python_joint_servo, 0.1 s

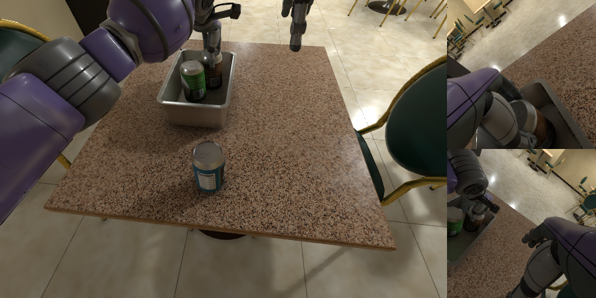R joints 136 32 -73 105 68 -98 69, 558 -60 286, 0 0 -100, 100 0 0, 96, tips 15 -12 123, 21 106 124, 4 106 125, -13 107 122. L joints 112 12 -58 47 42 -68 31, 764 101 103, 0 -1 -100, -100 0 0, 52, tips 15 -13 125, 21 -79 125, 3 -83 125, -13 -78 121. Torso joints 274. Camera 198 8 427, 59 7 -80, 11 -99 0
right.servo_j([2.368, 0.551, -1.266, 1.834, 1.193, -1.711, 1.196])
right.gripper.move(0.096)
right.move_thumb(0.015, -0.012, 0.123)
right.move_index(0.021, 0.106, 0.124)
right.move_middle(0.004, 0.106, 0.125)
right.move_ring(-0.013, 0.107, 0.122)
left.servo_j([1.949, 0.204, -1.016, 0.819, 0.735, -1.184, 0.532])
left.gripper.move(0.052)
left.move_thumb(0.015, -0.013, 0.125)
left.move_index(0.021, -0.079, 0.125)
left.move_middle(0.003, -0.083, 0.125)
left.move_ring(-0.013, -0.078, 0.121)
torso.move(0.274)

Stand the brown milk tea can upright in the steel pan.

left.servo_j([1.944, 0.209, -1.016, 0.827, 0.733, -1.185, 0.536])
left.gripper.move(0.037)
left.move_thumb(0.014, -0.030, 0.122)
left.move_index(0.021, -0.070, 0.124)
left.move_middle(0.004, -0.076, 0.124)
left.move_ring(-0.012, -0.076, 0.121)
